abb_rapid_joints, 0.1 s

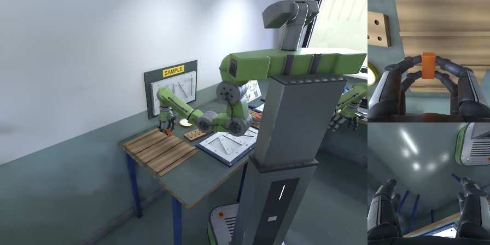R joints 80 -19 89 44 117 152 -54, 150 -601 129, 0 0 -100, 0 100 0, 126, tips 18 -74 147, 18 74 147, -18 74 147, -18 -74 147. L joints 45 -20 81 51 119 150 16, 365 481 99, 0 -1 -100, -54 84 -1, 21, tips 18 18 145, 18 -19 145, -18 -20 145, -18 17 146. Torso joints 685. Base. Camera -726 563 809, 85 -15 -51, -18 -98 0
T_ROB_R: MoveAbsJ [80.3,-18.8,89.2,43.8,116.7,151.8,-53.7], vmax, fine, tool0;
T_ROB_R: g_MoveTo 126.1;
T_ROB_R: Set_thumb [18.4,-73.8,146.7];
T_ROB_R: Set_index [18.4,73.7,146.7];
T_ROB_R: Set_middle [-18.4,73.7,146.7];
T_ROB_R: Set_ring [-18.4,-73.7,146.7];
T_ROB_L: MoveAbsJ [45.3,-19.6,81.3,51.3,118.8,150.0,16.1], vmax, fine, tool0;
T_ROB_L: g_MoveTo 21.0;
T_ROB_L: Set_thumb [18.1,17.9,145.2];
T_ROB_L: Set_index [18.4,-19.1,145.4];
T_ROB_L: Set_middle [-18.4,-19.6,145.3];
T_ROB_L: Set_ring [-18.4,17.5,145.8];
Set_torso [684.7];
Set_base [0.0,0.0,0.0];

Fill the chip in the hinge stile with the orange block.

T_ROB_R: MoveAbsJ [80.3,-18.8,89.1,43.9,116.7,151.7,-53.6], vmax, fine, tool0;
T_ROB_R: Set_index [18.4,73.6,146.7];
T_ROB_L: MoveAbsJ [53.0,-19.0,81.5,50.0,119.9,148.1,9.8], vmax, fine, tool0;
T_ROB_L: g_MoveTo 6.0;
T_ROB_L: Set_thumb [17.8,-5.2,134.2];
T_ROB_L: Set_index [18.4,16.7,125.5];
T_ROB_L: Set_middle [-18.4,15.4,126.4];
T_ROB_L: Set_ring [-18.4,-17.6,127.6];
